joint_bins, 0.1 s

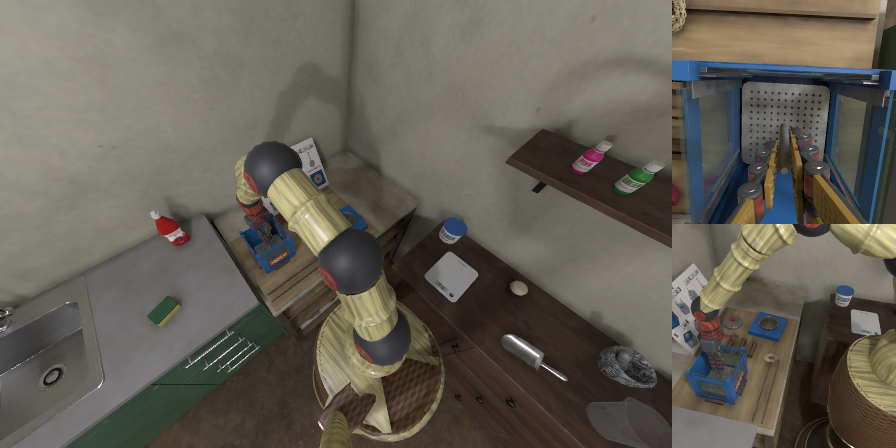R joints -1 30 33 79 0 37 -3, 656 11 153, 1 0 -100, -6 100 0, 13. Torso joints 368. Base. Camera 35 143 1030, 43 -39 -81, -67 -75 0

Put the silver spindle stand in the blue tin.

128 128 128 128 128 128 128 54 128 128 128 128
